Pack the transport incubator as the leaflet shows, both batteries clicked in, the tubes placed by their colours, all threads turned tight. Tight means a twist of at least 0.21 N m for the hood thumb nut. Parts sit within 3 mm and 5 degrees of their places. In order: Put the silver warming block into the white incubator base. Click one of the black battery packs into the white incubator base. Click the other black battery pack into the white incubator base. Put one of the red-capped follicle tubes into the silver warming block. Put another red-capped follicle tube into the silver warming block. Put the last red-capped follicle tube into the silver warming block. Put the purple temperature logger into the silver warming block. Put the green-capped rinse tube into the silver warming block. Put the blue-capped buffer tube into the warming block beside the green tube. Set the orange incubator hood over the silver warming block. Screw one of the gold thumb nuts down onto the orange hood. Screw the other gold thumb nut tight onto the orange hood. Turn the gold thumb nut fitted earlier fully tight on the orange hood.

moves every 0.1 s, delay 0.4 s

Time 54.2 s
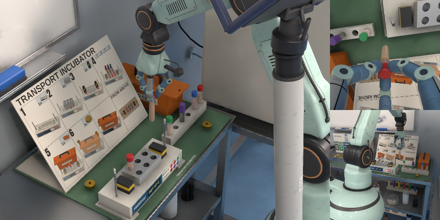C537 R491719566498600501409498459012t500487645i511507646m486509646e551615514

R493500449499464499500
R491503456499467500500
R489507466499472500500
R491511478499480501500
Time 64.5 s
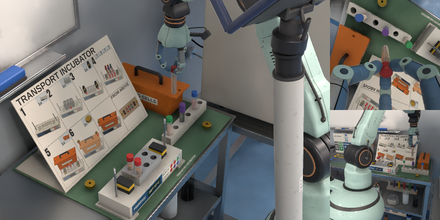C537 R506711589500600503445503416012t500487645i514508645m489507646e555617522

R480504454498496500500
R479506454499496501500
R479508454500495501500
R481509456500495500500
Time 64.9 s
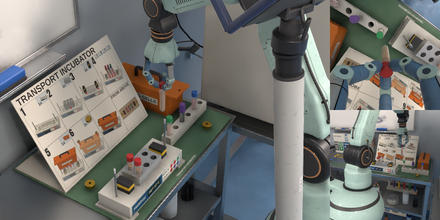C537 R497712566500600501452501413012t500487645i514508645m489507646e555613511

R482512459499495500500
R485514465499495500500
R490517476
R494517488500498501500
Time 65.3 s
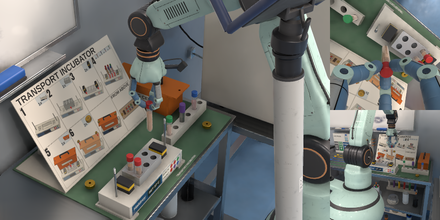C537 R489714549500600501457501410012t500487645i514508645m489507646e554611507

R498512495
hold
hold
hold
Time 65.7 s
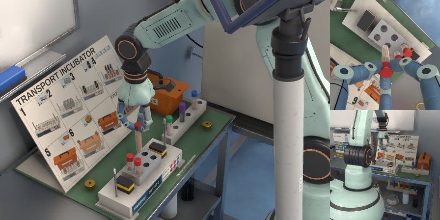C537 R482720534501600501463501407012t500487645i514508645m489507646e550612504

R499503501
R499507501
R499508501
R500507500
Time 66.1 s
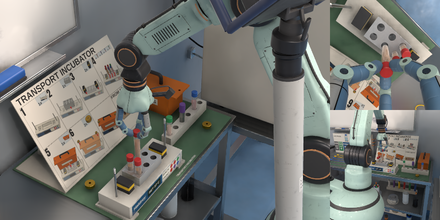C537 R482723532500600501464501407012t500487645i514508645m489507646e549613504

R501507500
R500508500
R500514500
R500519500
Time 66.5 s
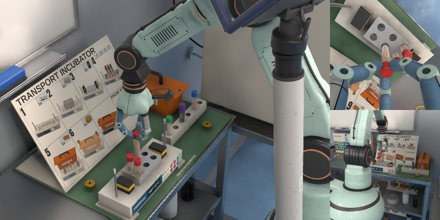C537 R481726533500600501464500407012t500487645i514508645m489507646e548613505

R500521500
R500519500
R500514500
R500509500t500521487i472485480m527483478
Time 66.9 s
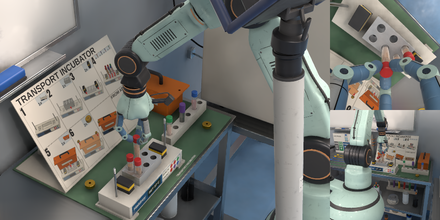C537 R481730533500600501464500407012t500487645i514508645m489507646e546615505

R500505500t500507497i490495495m510493495
Rt500499500i501500500m499500500
Rt500497500i503501500m498502500
Rt500497500i503502500m497502500
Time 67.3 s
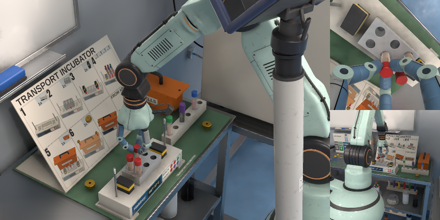C537 R481738533500600501464500407012t500487645i514508645m489507646e542617507

hold
Rm499501500
Rt500498500m498501500
Rt500497501i500500501m497501500
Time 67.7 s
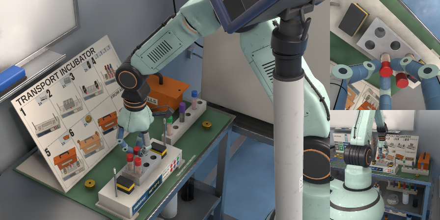C537 R481739533500600501464500407018t500484646i516509646m486509646e541618508

hold
Rt500498500
hold
Rt500499500
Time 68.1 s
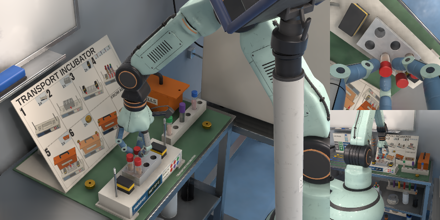C537 R481739533500600501464500407021t500483646i518510646m485510647e541618508

R500498500i501501500
R500490500
R501481502
R504479510499503500500
R508482521499507500500t500498500i502501500m498501500
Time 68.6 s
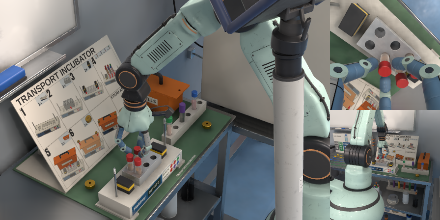C537 R481739533500600501464500407025t500480646i518510647m482511647e541618508

R511485533499510499500
R514486541500511499500
R517488544500511500500
R519491544500510500500
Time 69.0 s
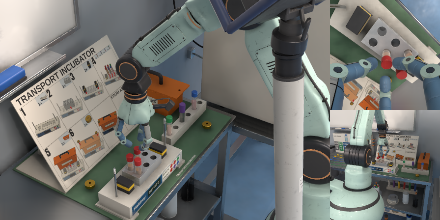C537 R482733534499600500462500408026t500479647i519511647m482511647e545616507

R521494545501510499500
R523496544501510499500
R525500542501510500500
R527503540501510500500
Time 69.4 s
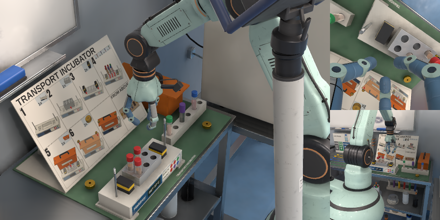C537 R488727551500600499448499415030t500477647i520512647m480512647e548615511

R528505540501509500500
R528507538501509500500
R526510534501509499500
R522512528501508499500
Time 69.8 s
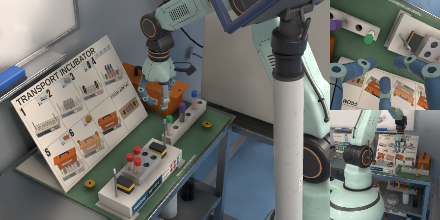C537 R498725570500600499436499423030t500477647i520512647m480512647e551617518

R515516519501506500500
R508517510500503500500
R503511504
hold
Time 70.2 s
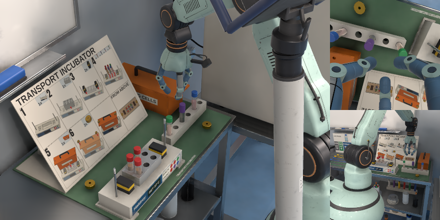C537 R510728586500600500426500433030t500477647i520512647m480512647e553620525

R500500500501501500500
hold
hold
R499506500
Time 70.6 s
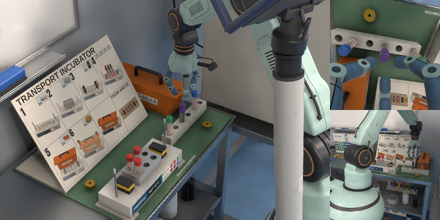C537 R515734592500600500422500437030t500477647i520512647m480512647e553623530

R499512500500499500500
R500520500
R500524500
R500519500
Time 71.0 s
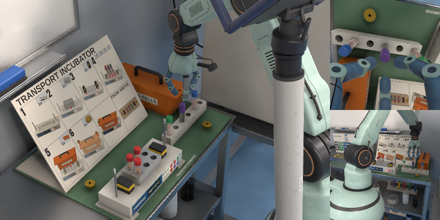C537 R515734592500600500421500438030t500477647i520512647m480512647e553623530

R500512500
hold
hold
Rt500505500i495497500m504497500
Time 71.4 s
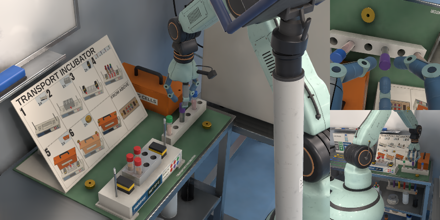C537 R514742592500600500422500437030t500477647i520512647m480512647e551626533

R500500500
Rt500505500m504497500
Rt500505500i495497500m505497500
Rt500505500i495497500m505498500
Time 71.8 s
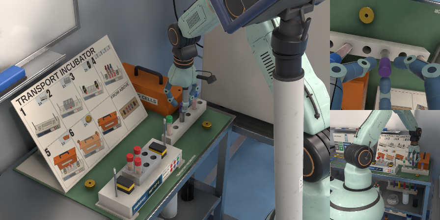C537 R514745592500600500422500437030t500477647i520512647m480512647e550627534

Rt500505500i495497500m505498500
Rt500506497i492495496m508495496
Rt500517490i478487485m522487485
Rt500527482i467481471m533480471
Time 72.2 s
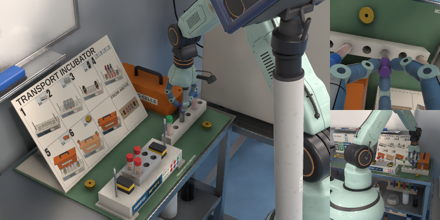C537 R514745592500600500422500437018t500483647i515509647m485509647e550627534

Rt500529479i465480467m536480467
Rt500528480i465480468m535480468
Rt500528481i466480469m535480469
hold
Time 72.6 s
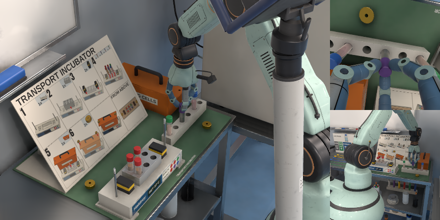C537 R514745592500600500422500437013t500486647i513507647m487507647e550627534

hold
R500489500
R500477499
R499473499
R495473498500498500500
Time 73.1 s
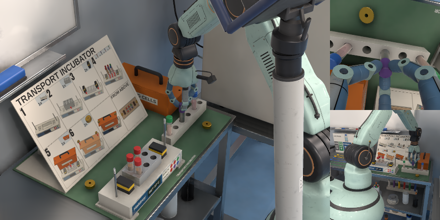C537 R514745592500600500422500437012t500487645i512508646m487507646e550627534

R483476492502494501500
R471480484503491502500
R464483476503489502500
R463485471502488502500
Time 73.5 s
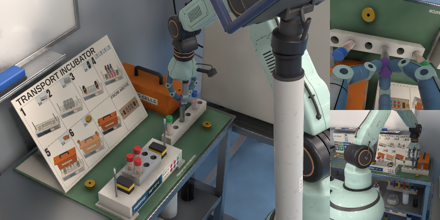C537 R514737592500600501422500438012t500487645i512508646m487507646e552624531

R470487464500487500500
R479488457498487499500
R488490453498488498500
R493491451498488498500
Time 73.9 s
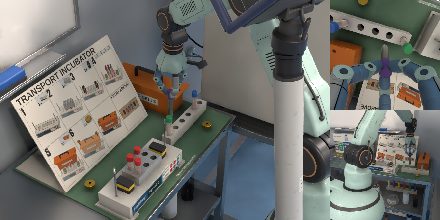C537 R501727584497600504432501427012t500487645i512508646m487507646e550619522

R495491449498487498500
R496492449498487498500
R496493449498486498500
R496495451498486499500
